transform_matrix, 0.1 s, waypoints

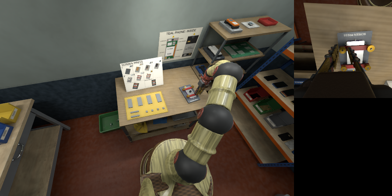R 626 -401 65, 0 0 -100, -19 98 0, 34. Base. Camera 49 178 967, 53 -6 -85, -11 -99 0
matrix: -0.981 -0.192 -0.005 0.626 -0.192 0.981 0.002 -0.401 0.004 0.003 -1.000 0.065; gripper: 0.034
base: 0.000 0.000 0.000

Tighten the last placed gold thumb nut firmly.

matrix: -0.875 -0.485 -0.006 0.626 -0.485 0.875 0.002 -0.401 0.004 0.004 -1.000 0.064
